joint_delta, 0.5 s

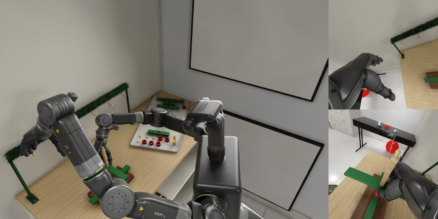R joints 92 24 -68 68 112 -79 -17, 538 -23 161, -36 16 -92, 36 93 2, 14, tips 17 27 124, 17 66 125, 7 45 62, -10 43 56, -22 42 50. L joints 125 15 -47 43 53 -110 18, 594 203 479, 0 0 -100, -100 0 0, 96, tips 15 12 123, 21 -106 124, 4 -106 125, -13 -107 122, -28 -104 102. Torso joints 215. Base. Camera 90 654 1031, 18 -79 -58, -98 -21 -2

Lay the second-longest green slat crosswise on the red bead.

R414510479513467565448487t501520494i502480494m500500500r500499500l501499501 L499501500501500500500500 B500500500
